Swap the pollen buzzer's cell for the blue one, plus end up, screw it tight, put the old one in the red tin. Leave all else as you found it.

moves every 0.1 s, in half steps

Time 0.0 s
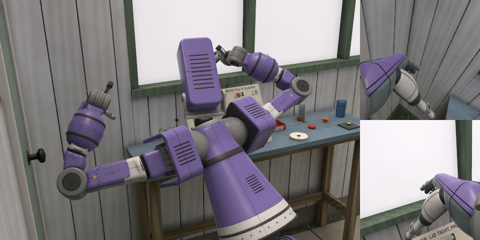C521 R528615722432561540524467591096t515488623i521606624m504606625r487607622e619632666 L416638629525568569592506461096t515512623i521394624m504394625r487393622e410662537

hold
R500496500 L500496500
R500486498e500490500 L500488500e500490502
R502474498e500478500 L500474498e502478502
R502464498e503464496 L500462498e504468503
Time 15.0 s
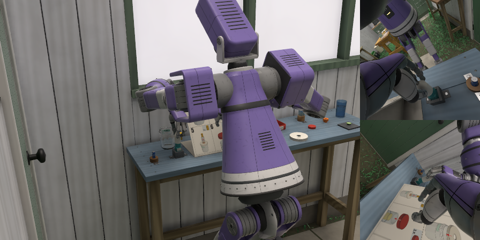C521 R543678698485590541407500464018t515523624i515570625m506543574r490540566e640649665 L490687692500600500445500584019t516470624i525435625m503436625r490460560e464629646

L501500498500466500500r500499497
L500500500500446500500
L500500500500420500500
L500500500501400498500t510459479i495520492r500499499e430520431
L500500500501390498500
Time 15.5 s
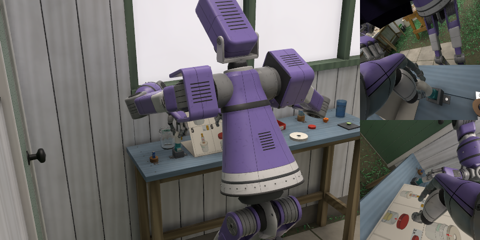C521 R543678698485590541407500464018t515523624i515570625m506543574r490540566e640649665 L490687692499600500408499540019t511470624i525437625m503435625r490458557e453633635

L500500500500390500500t510461480m502521490r500499499
L500500500500390500500
L498500499501396498500t506461481m502519491r500499499e449498420
L498500499503402499500
L500500500503412499500
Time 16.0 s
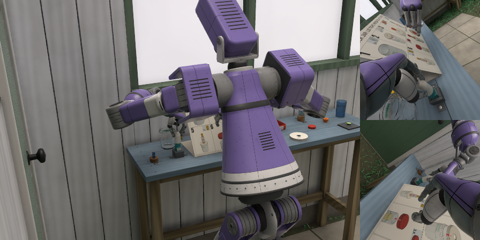C521 R543678698485590541407500464018t515523624i515570625m506543574r490540566e640649665 L490687692499600499415499447020t516471624i523435625m504436625r490457555e439634615

L500502500500420500500
L500502500500424500500
L500502500500422500500t504462481
L500502500500416500500
L500502500500408500500
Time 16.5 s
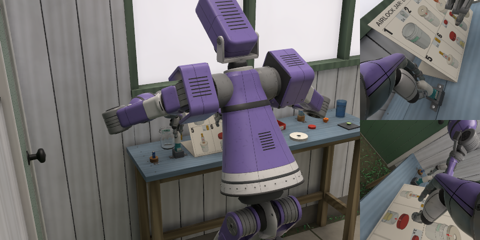C521 R543678698485590541407500464018t515523624i515570625m506543574r490540566e640649665 L490687692500600500472500404020t516471624i523435625m504436625r490457555e437637609

L499502502499396502500
L499502502499390502500
L499502502499388502500e563546561
L500502500499388502500
L500502500499392502500
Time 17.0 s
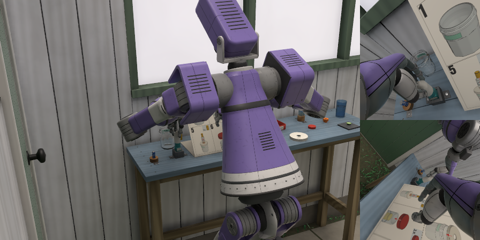C521 R543678698485590541407500464018t515523624i515570625m506543574r490540566e640649665 L490687692501600501563500423020t516471624i523435625m504436625r490457555e451649621

L502502501497412501500e559506564
L503502499497432501500e516438573
L500502500496442503500t501477492i498512496m501511496e498402575
L496502498497446501500t500498500i500501500m500501500e505408565
L498502499497458501500t500501500i500499500m500499500e511438544
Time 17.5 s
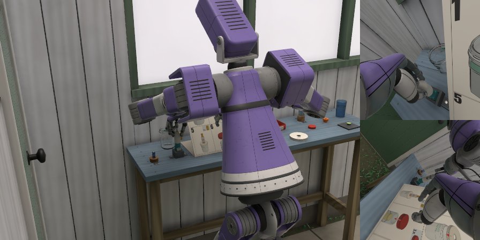C521 R543678698485590541407500464018t515523624i515570625m506543574r490540566e640649665 L490687692500600501597500477022t515472624i524435625m505436625r490457555e458637638

L498502499497476501500t501501500i500498500m500498500
L498502499498500499500t501501500i500498500m500498500e498478508
L498500499498530499500i500497500m500498500e478472495
L498498499500560500500t500507499i500492500m500493500r500501503
L500500500500586500500t500507499i500494500m501494500r500501505e445468463
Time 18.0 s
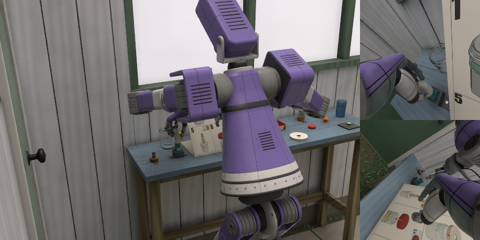C521 R543679698485590541407500464018t515523624i515570625m506543574r490540566e640649665 L490687692500600500594500466030t515476624i524430625m504432625r490457556e454630638

L500500500500602500500t500505500i500497500r500501506
L500500500498608499500t500501500m501499500r500501505e433462437
L500500500498610499500r500501505
L500498500501610498500t500499500m501500500r500501504e443460431
L499500497501608498500r500501503
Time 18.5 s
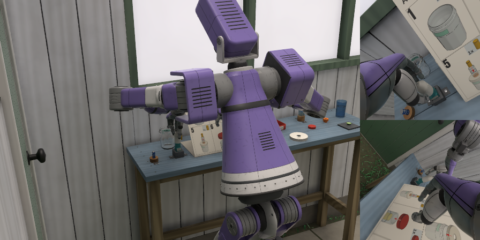C521 R543678698485590541407500464018t515523624i515570625m506543574r490540566e640649665 L490688692499600499525499403038t515480624i524427625m506427625r490459564e439620623

L501498498499602497500
L500498500499594497500e482454478
L498498504502582496500
L498498504502566496500
L498498504501556498500
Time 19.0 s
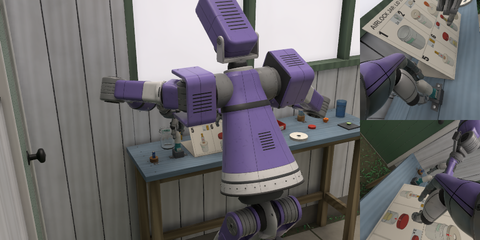C521 R543678698485590541407500464018t515523624i515570625m506543574r490540566e640649665 L490687692500600499449499414038t515480624i524427625m506427625r490460566e435609618

L498498504500552500500
L499500502500552500500
L500500500500558500500
L500500500500568500500
L502500501501582498500
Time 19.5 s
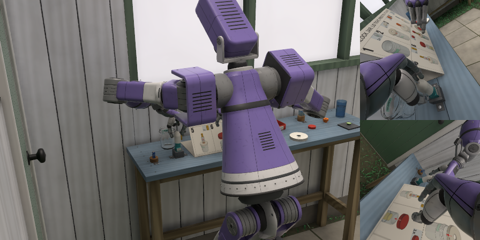C521 R543678698485590541407500464018t515523624i515570625m506543574r490540566e640649665 L490687692499600500413499451038t515480624i524427625m506427625r490460566e437613621

L502500501501596498500e540532554
L500500500500604500500
L502500501500610500500
L502502501499608502500e576508579
L500500500499610502500
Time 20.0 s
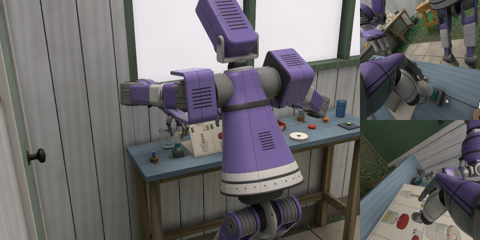C521 R543679698485590541407500464018t515523624i515570625m506543574r490540566e640649665 L490687692501600500409501542038t515480624i524427625m506427625r490460566e451620638

L499500502499598502500t500496500i500505500m500505500
L500500500499574502500t500490500i500510500e561494544
L498500499500548504500t500490500i500505500m500505500
Lt500497500i500505500m500505500
L497502501501506503500t500501500i500502500m500501500
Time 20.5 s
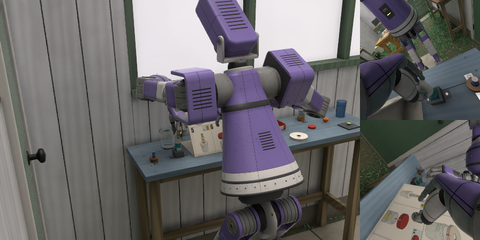C521 R543678698485590541407500464018t515523624i515570625m506543574r490540566e640649665 L490687692501600500446501584025t515473624i524433626m506433625r490460566e464619648

Lt501486496i499510497m500507497r500500499
Lt503468488i498516494m499513494r500500497
L500500500500494500500t504463484i497518493m499516493
L500500500500476500500t503470488i497515495m499512495r500500497
L500500500500452500500t503474491i497514496m500512496r500500497
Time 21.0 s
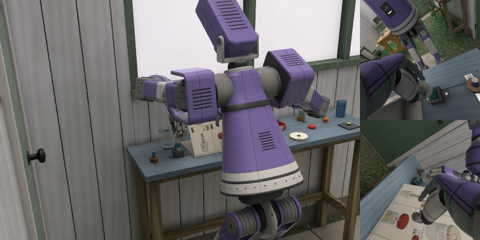C521 R543678698485590541407500464018t515523624i515570625m506543574r490540566e640649665 L490687692500600500441500581021t515471624i524435625m506435625r490460563e462619647

L500500500500422500500t503478492i498512496m500510496e440500458
L500500500500400500500t503480494i498512497m500509497r500500497
L498500499500392500500t503481494i499511497r500499497e419494425
L498500499500390500500t502482494m500508497
L498500499501388498500t502482495i498510497r500499498e431480420
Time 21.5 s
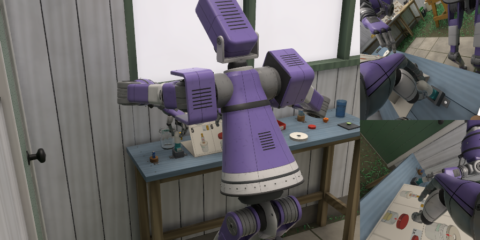C521 R543678698485590541407500464018t515523624i515570625m506543574r490540566e640649665 L490687692499600499400499509022t515472624i524435625m506434625r490459558e445618632

L500500500503394499500t502483495i498510497r500499498
L500500500503404499500
L499500502503418499500t502483495m500507497r500499499
L497500501500432500500i498509497e489450486
L498500499500444500500
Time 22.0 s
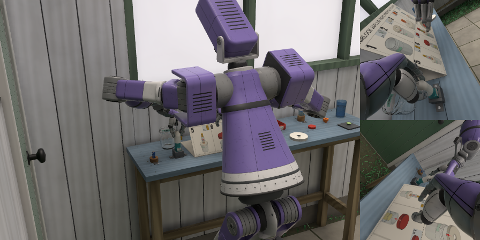C521 R543678698485590541407500464018t515523624i515570625m506543574r490540566e640649665 L490687692499600500425499434022t515472624i524435625m507434625r490457556e436609620

L501500498500450500500
L502502496501450498500
L501502498500444500500
L500500500500434500500
L499500502500418500500
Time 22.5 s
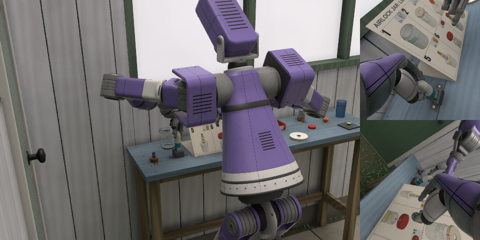C521 R543678698485590541407500464018t515523624i515570625m506543574r490540566e640649665 L490687692500600499466499406022t515472624i524435625m507434625r490457556e435609619

L498500504500404500500e514546521
L499500502502396501500
L499500502501390503500t503484495m499507498e543538560
L499500502499386502500
L499500502499390502500e565534571
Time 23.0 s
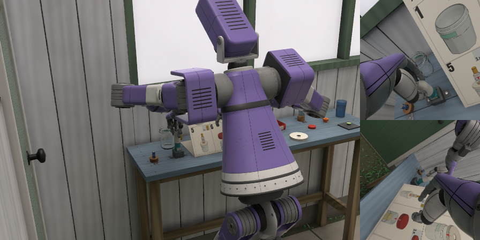C521 R543678698485590541407500464018t515523624i515570625m506543574r490540566e640649665 L490687692501600500556500417022t515472624i524435625m506434625r490457556e443620629

L500500500499390502500
L501500498499396502500e569518562
L501500498497418501500e556492553
L500500500496446503500t502489498i499506499m500504499e537478537
L500500500499470502500t500497500i500501500m500501500e522480523
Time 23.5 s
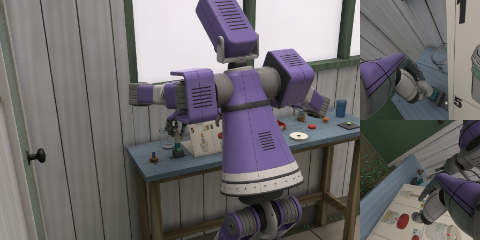C521 R543679698485590541407500464018t515523624i515570625m506543574r490540566e640649665 L490687692500600500598500482022t515472624i524435625m506435625r490457556e457622643

Lt500501500i500499500m500499500
L500500500500502500500t500501500i500499500m500499500e502484505
L501500498498512499500t500502500i500498500m500498500e496480503
L500500500498532499500t500502500i500497500m500497500
L500500500500556500500t500505500i500494500m500495500r500501502
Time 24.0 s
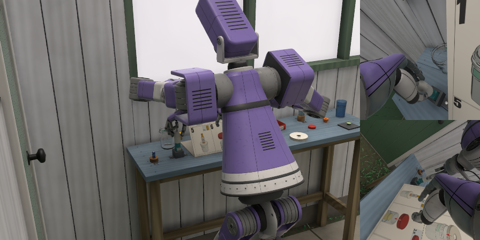C521 R543679698485590541407500464018t515523624i515570625m506543574r490540566e640649665 L490687692500600500597500476028t515475624i524432626m506432625r490457556e457618644

L498500499500582500500r500501505
L498500499500600500500r500502506
L500500500500608500500m501499500r500502506
L501500498501610498500r500501505e439468431
L500500500501610498500
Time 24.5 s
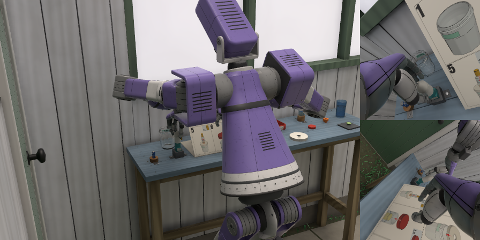C521 R543678698485590541407500464018t515523624i515570625m506543574r490540566e640649665 L490687692500600499544500410037t515479624i524427626m506428625r490460564e442611630

L500498500501610498500m500499500e457462440
L498500499499604497500r500500501
L498500499499592497500
L499498502501578498500e503458499
L499498502501564498500e512460513
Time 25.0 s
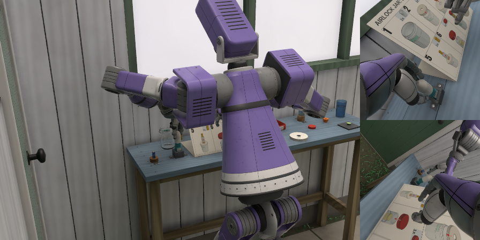C521 R543678698485590541407500464018t515523624i515570625m506543574r490540566e640649665 L490687692499600499459499409037t515479624i524427626m506427625r490460566e437601622

L498498504501552498500e510474512
L498498504501544498500e498510499
L501498503500544500500e488548487
L500502500500552500500
L498502499500564500500
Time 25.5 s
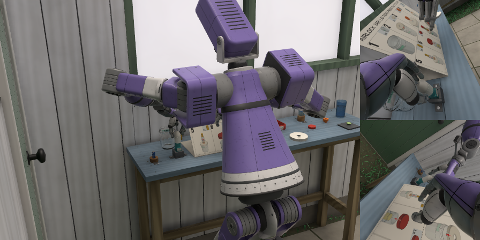C521 R543678698485590541407500464018t515523624i515570625m506543574r490540566e640649665 L490687692499600500423499436037t515479624i524427626m506427625r490460566e437606622

L500500500501576498500
L503500499501592498500e530544542
L502500501500602500500
L502500501500610500500
L500500500500608500500e573514577
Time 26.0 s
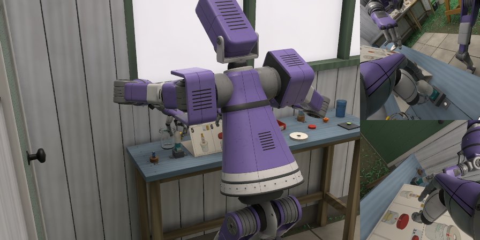C521 R543678698485590541407500464018t515523624i515570625m506543574r490540566e640649665 L490687692500600500401500514037t515479624i524427626m506427625r490460566e445617633

L500500500499610502500
L499500502501608503500t500497500i500504500m500503500
L502502501501588503500t500492500i500506500m500508500e569498553
L499500502501560503500t500495500i500506500m500505500
L497500501500532504500t500496500i500506500m500505500
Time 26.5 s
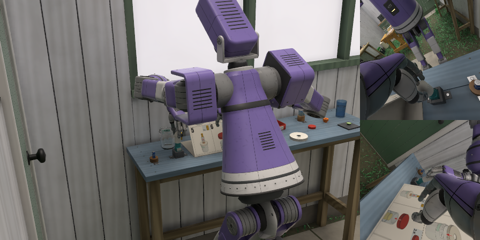C521 R543678698485590541407500464018t515523624i515570625m506543574r490540566e640649665 L490687692501600500443501582026t515474624i524433626m506433625r490460566e463618648

Lt500501500i500502500m500502500
Lt501494499i499503499m500503499r500500499
Lt501486497i499505498m500505498r500500497
Lt502482495i499507498m500507497
Lr500500497
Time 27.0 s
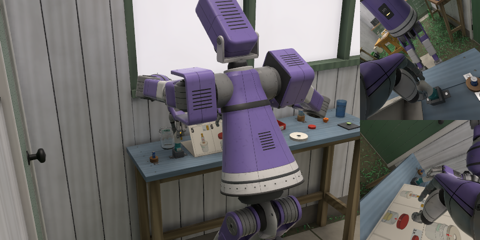C521 R543678698485590541407500464018t515523624i515570625m506543574r490540566e640649665 L490687692500600500447500585023t515472624i524434625m506434625r490460564e464618649

L500500500500490500500t501483495i499509497m499508497r500500497
L500500500500470500500i499510497
L500500500500444500500r500500497
L498500499500414500500r500499497e432496452
L498500499500396500500
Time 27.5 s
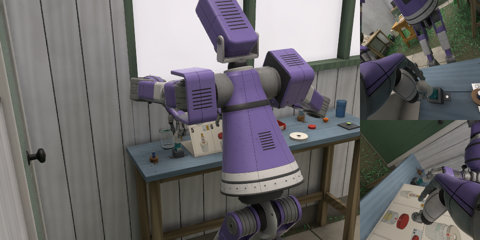C521 R543679698485590541407500464018t515523624i515570625m506543574r490540566e640649665 L490687692499600500418500558022t514472624i525435625m506435625r490460559e456618643

L498500499501390498500e417488424
L498500499501388498500t503484496i498509498r500499498
L498500499500388500500
L500500500500394500500e451464437
L500500500503408499500t503484495r500499499
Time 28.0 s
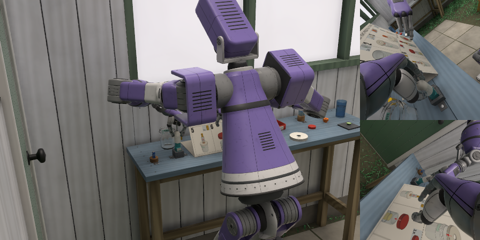C521 R543678698485590541407500464018t515523624i515570625m506543574r490540566e640649665 L490687692499600499407499464022t514472624i524435625m506435625r490458556e438612625

L500500500503424499500
L498500499503436499500
L498500499500448500500e498470495
L501500498498456499500e496502491
L500500500498452499500
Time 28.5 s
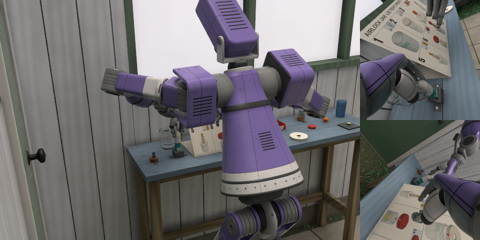C521 R543678698485590541407500464018t515523624i515570625m506543574r490540566e640649665 L490687692500600499440499420022t515472624i524435626m506435625r490457556e436604621

L500502500500446500500
L500502500502432501500
L499500502502414501500
L499500502500398500500
L499500502500392500500e534542549
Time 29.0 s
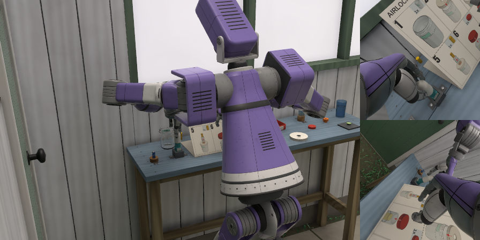C521 R543678698485590541407500464018t515523624i515570625m506543574r490540566e640649665 L490687692501600499503499400022t515472624i524435626m506435625r490457556e436615620

L499500502499388502500
L500500500499388502500e561532574
L500500500499388502500e569522576
L500500500498388504500
L501500498498400504500e567520559
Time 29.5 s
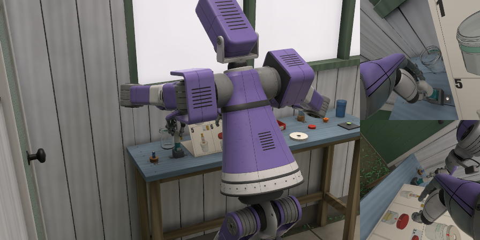C521 R543678698485590541407500464018t515523624i515570625m506543574r490540566e640649665 L490687692501600501587499451022t514472624i524435625m506435625r490457556e451623637

L501500498497426501500e549496545
L500500500497454501500t502491498i499505499m500504499e531480532
L500500500499478502500t500501500i500501500m500501500
Li500499500m500499500e509484509
L501502498499504502500t500501500i500498500m500498500
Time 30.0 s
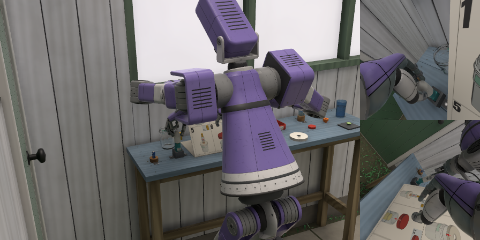C521 R543678698485590541407500464018t515523624i515570625m506543574r490540566e640649665 L490687692500600501599500487025t514474624i524435626m506434625r490457556e458620644

L500500500498518499500t500501500i500497500m500497500e494480499
L500500500498538499500t500502500i500497500m500497500
L500500500500564500500t501506500i500494500m500495500r500501504
L498500499500588500500t501505500r500502506
L498500499500604500500t501503500r500503507
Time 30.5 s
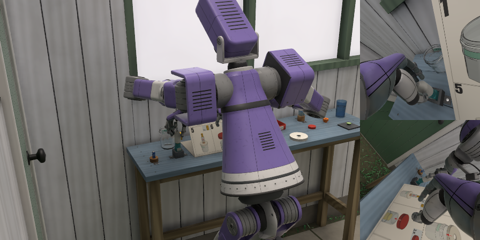C521 R543678698485590541407500464018t515523624i515570625m506543574r490540566e640649665 L490687692500600500584500445036t515479624i524428626m506429625r490458559e451615640

L500498500501612498500m501499500r500501505
L501500498499614497500r500500504e438468428
L500500500501612498500
L500498500501608498500r500500502e463460445
L499500497499600497500
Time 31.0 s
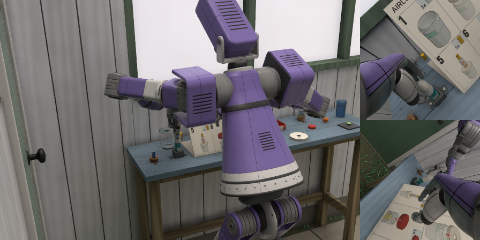C521 R543678698485590541407500464018t515523624i515570625m506543574r490540566e640649665 L490687692499600499499499400038t515480624i524427626m507428625r490460565e437607623

L498498499499590497500
L499500502501574498500e506458505
L498496504501558498500e510470512
L498498504501548498500e504496506
L498498504501544498500e494530495
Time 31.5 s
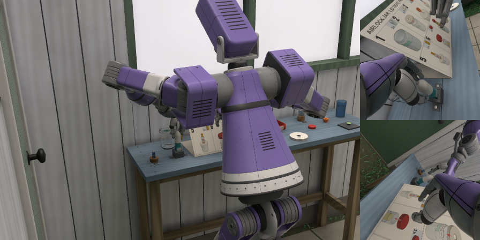C521 R543679698485590541407500464018t515523624i515570625m506543574r490540566e640649665 L490687692499600499439499421038t515480624i524427626m507428625r490460566e438598623

L501500503501546498500
L500500500500554500500
L501502498500568500500
L500500500500584500500
L500500500500598500500e537540550
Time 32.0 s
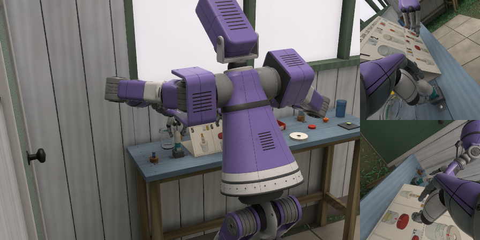C521 R543678698485590541407500464018t515523624i515570625m506543574r490540566e640649665 L490687692499600500406499466038t515480624i524427626m507428625r490460566e438613624

L502500501501606498500
L502500501500610500500e568518577
L502502501500612500500
L502500501501612503500e586502578
L500502500501598503500t500494500i500507500m500505500
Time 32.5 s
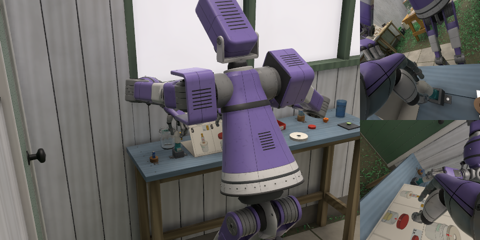C521 R543678698485590541407500464018t515523624i515570625m506543574r490540566e640649665 L490687692501600500420501560038t515480624i524427626m507428625r490460566e456618643

L499498502500572504500t500489500
L497500501498546504500t500493500i499507500m500505500
L497500501500520504500t500496500i499505500m500505500
Lt500499500i500503500m500501500
Lt500492498i500505498m500502499r500500499
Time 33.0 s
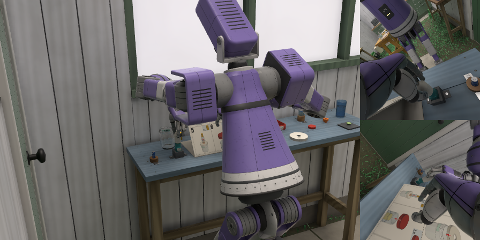C521 R543678698485590541407500464018t515523624i515570625m506543574r490540566e640649665 L490687692500600500447500585025t515474625i524434626m507434626r490460566e464618648

L499502502500500500500t501485496i499507498m499505498r500500497
Lt501482494i498508497m499507497
L500500500t502483495r500500497
L500500500500492500500t502483495i499510497m500508497r500500497
L500500500500472500500
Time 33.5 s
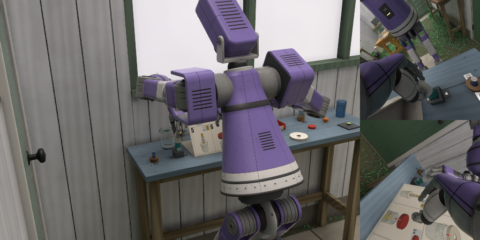C521 R543678698485590541407500464018t515523624i515570625m506543574r490540566e640649665 L490687692500600500445500584022t515471624i524435625m506434625r490460562e464618648

L500500500500446500500r500500497e459494475
L498500499500416500500
L498500499500396500500r500499497
L498500499500388500500e416490422
L500500500500388500500
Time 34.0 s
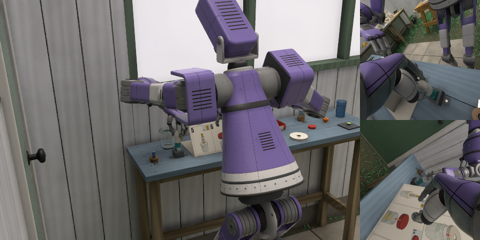C521 R543678698485590541407500464018t515523624i515570625m506543574r490540566e640649665 L490687692499600500403499524022t515471624i525435625m506434625r490459558e447617635

L500500500500386500500r500499498e434472422
L500500500503394499500
L498500499503410499500e469454455
L499500502501424498500
L499500502501436498500
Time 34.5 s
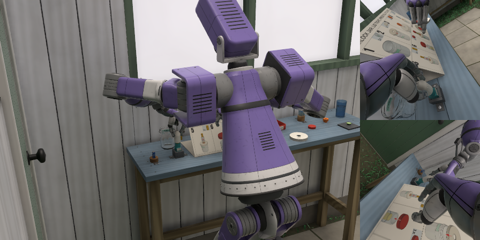C521 R543678698485590541407500464018t515523624i515570625m506543574r490540566e640649665 L490687692499600499420499440022t515471624i525435625m506434625r490458556e437607622

L501500498501448498500e496470494
L501500498500458500500e494494490
L501500498500460500500e491516487
L500500500500452500500
L500502500500438500500
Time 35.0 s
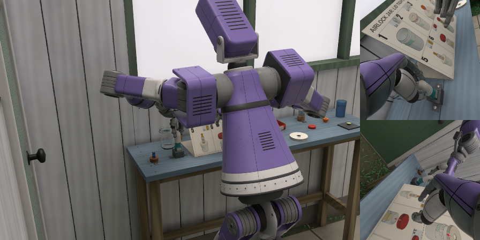C521 R543678698485590541407500464018t515523624i515570625m506543574r490540566e640649665 L490687692500600499453499412022t515471624i525435625m506434625r490458556e435606619

L499500502500420500500
L499500502500404500500
L499500502502396501500e528540541
L499500502501388503500
L499500502499386502500e557534574
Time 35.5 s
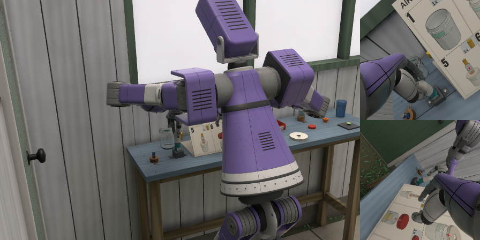C521 R543678698485590541407500464018t515523624i515570625m506543574r490540566e640649665 L490686692501600500536500407022t515471624i525435625m506434625r490458556e440617625

L499500502499384502500e567522579
L500500500499386502500
L500500500498396504500e568524560
L501502498496420503500e554504548
L503500499499446502500t502489497i499506498m500505498r500499500e538484535
